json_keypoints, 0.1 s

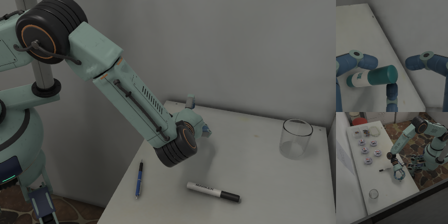R 190 558 90, -72 61 -34, 43 77 47, 43, tips 0 -30 133, 25 15 132, -25 15 132. Camera 855 135 671, -72 37 -59, 46 89 0
{"arm": {"points": [276.1, 485.4, 130.3, 176.2, 533.9, 75.0, 203.0, 582.3, 104.7], "thumb": [0.0, -30.2, 132.6], "index": [25.0, 14.6, 132.2], "middle": [-25.1, 14.5, 132.2]}}

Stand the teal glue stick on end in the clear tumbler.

{"arm": {"points": [276.2, 485.4, 130.4, 177.9, 536.7, 76.8, 201.6, 579.5, 103.1], "thumb": [0.0, -27.9, 132.6], "index": [21.2, 12.5, 132.2], "middle": [-21.2, 12.5, 132.2]}}
